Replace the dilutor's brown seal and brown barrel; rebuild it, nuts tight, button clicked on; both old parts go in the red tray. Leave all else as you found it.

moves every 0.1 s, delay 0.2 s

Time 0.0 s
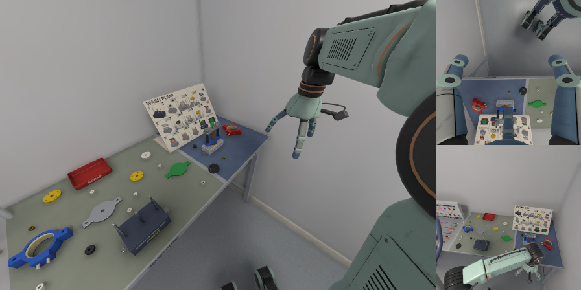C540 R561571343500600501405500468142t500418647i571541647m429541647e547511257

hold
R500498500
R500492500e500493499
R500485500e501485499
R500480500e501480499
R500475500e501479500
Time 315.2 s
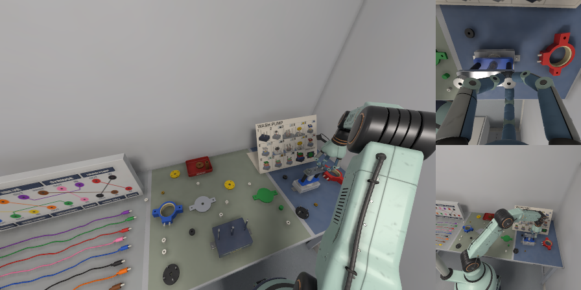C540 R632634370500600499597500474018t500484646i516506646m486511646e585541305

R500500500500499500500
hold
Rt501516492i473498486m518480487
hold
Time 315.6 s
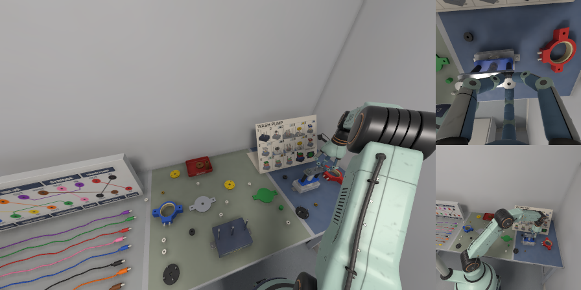C540 R632635371500600500596500472018t500485646i515507646m485511646e585541305

hold
Rt501513494i478496489m517486490
Rt500505498i492499497m506493497
Rt500499500i501500500m499500500
Rt500497500i502502500m497501500
Rt500496500i503503500m496502500
Rt500496500m496502500
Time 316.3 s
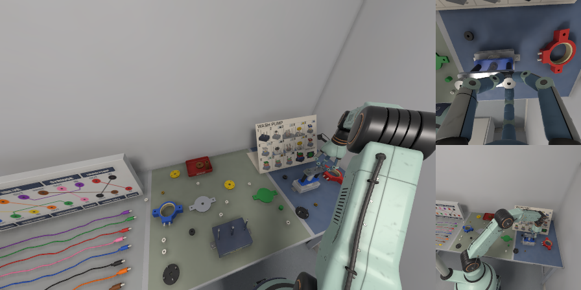C540 R632634371500600499596500472021t500483647i517507646m484512647e585541305

Ri502502500m498501500
Rt500497500m499500500
Ri501502500m499499500
Rt500498500
hold
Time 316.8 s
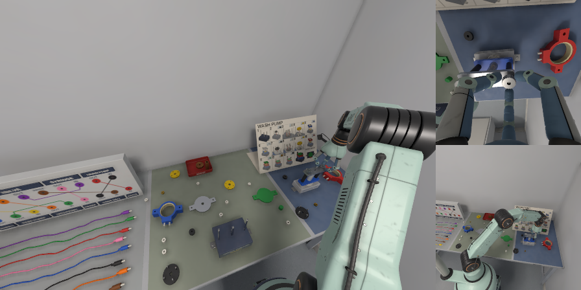C540 R632634370500600500596500472031t500477646i520511646m480513647e585541305

hold
R500490500t500496500i503502501m497501500
R499480499500498500500
R494476497500490500500t500497500
R486478495500480500500
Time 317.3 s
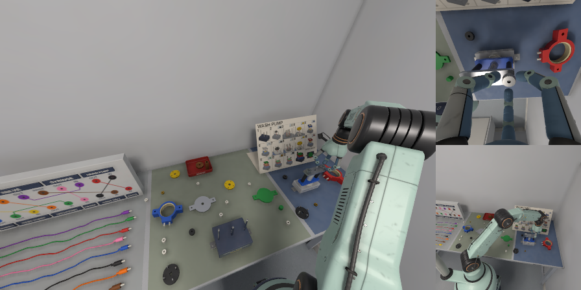C540 R632632370500600500596500472034t500475647i521512646m479513647e584541305

R474485492500470500500i501501500
R464492488500463500500
R462502487500461501500
R467509488500465501500
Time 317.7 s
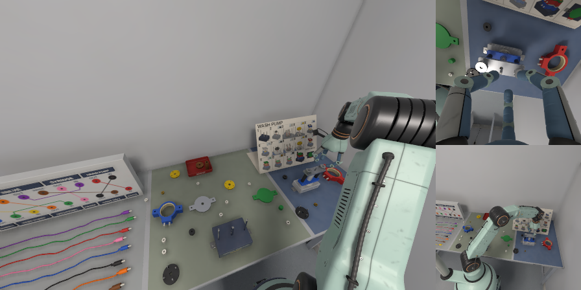C540 R624624368500600500600500507038t500473647i523513647m477513647e579534301

R479514492500474501500
R490514497500484500500
R497509499
hold
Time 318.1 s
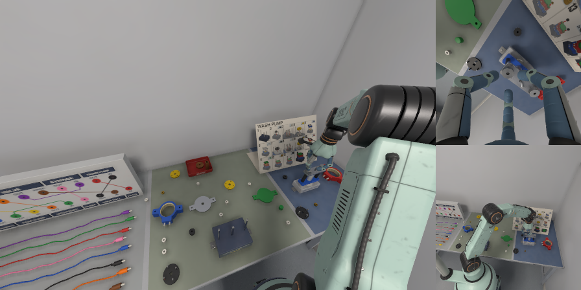C540 R612629363500600500586500552038t500473647i524513647m477513647e571528296

R500500500500500501500
hold
hold
R500506501t500505500i495497500m504497500
